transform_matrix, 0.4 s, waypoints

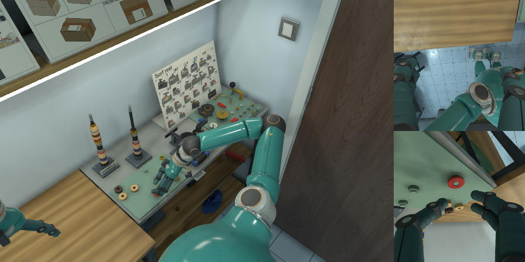R 464 -113 61, 22 58 -78, -83 53 16, 36, tips 0 -27 146, 12 26 147, -12 26 147. L 293 328 396, 0 0 -100, 0 -100 0, 126, tips 0 75 145, 12 -74 147, -12 -74 147. Base. Camera -176 228 1058, 55 -46 -70, -64 -77 1
right matrix: -0.513 -0.829 0.222 0.464 -0.611 0.535 0.583 -0.113 -0.602 0.164 -0.781 0.061; gripper: 0.036; thumb: 0.000 -0.027 0.146; index: 0.012 0.026 0.147; middle: -0.012 0.026 0.147
left matrix: 1.000 0.000 0.000 0.293 0.000 -1.000 0.000 0.328 0.000 0.000 -1.000 0.396; gripper: 0.126; thumb: 0.000 0.075 0.145; index: 0.012 -0.074 0.147; middle: -0.012 -0.074 0.147
base: 0.000 0.000 0.000

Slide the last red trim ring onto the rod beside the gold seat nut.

right matrix: -0.515 -0.828 0.222 0.464 -0.611 0.535 0.583 -0.112 -0.602 0.165 -0.782 0.035; thumb: 0.000 -0.027 0.145
left matrix: 1.000 0.000 0.001 0.293 0.000 -1.000 0.000 0.328 0.001 0.000 -1.000 0.396
